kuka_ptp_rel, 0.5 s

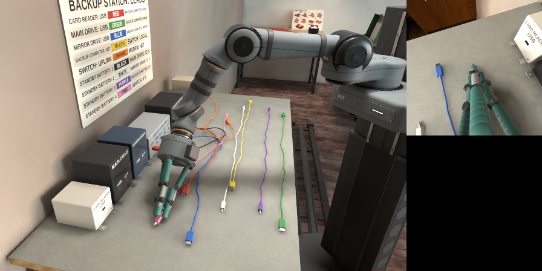R joints -2 23 79 74 -83 -52 22, 761 21 26, 49 56 -67, 87 -31 37, 13. Torso joints 834. Base. Camera 900 618 552, -35 -82 -45, -92 39 1

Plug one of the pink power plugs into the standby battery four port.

PTP_REL {A1 -10.14, A2 17.65, A3 -15.31, A4 26.29, A5 17.21, A6 2.52, A7 -16.62}
GRIP(0.1)
